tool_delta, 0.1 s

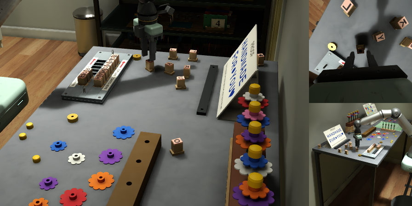R -36 607 1276, -1 100 0, 58 0 -82, 37. Base. Camera 668, -1 53 85, 100 3 0

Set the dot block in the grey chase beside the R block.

R504501502499501501500
